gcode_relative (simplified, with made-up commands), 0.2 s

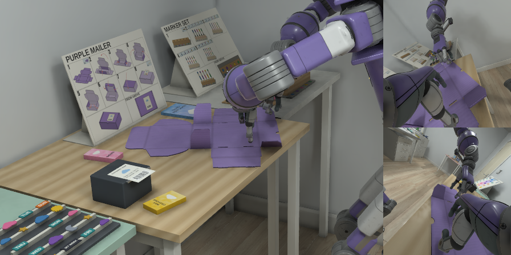R 338 -123 835, 3 10 -99, 27 96 11, 21, tips 17 22 106, 17 72 107, 6 43 74, -10 40 66. L 377 49 840, -2 -16 -99, -13 98 -15, 48, tips 14 -2 122, 15 -87 123, 6 -44 74, -10 -40 66. Base. Camera 42 1823 1548, 26 -90 -36, -96 -26 -5

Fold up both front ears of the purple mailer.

T1 G91 G1 X0.0 Y0.0 Z0.0 A0.0 B0.0 C0.0 S20.6
T2 G91 G1 X34.5 Y-4.0 Z-4.9 A4.3 B3.6 C-3.0 S47.5
T2 M100 (thumb) 0.2 -1.8 -0.2
T2 M100 (index) -0.5 -3.2 0.2
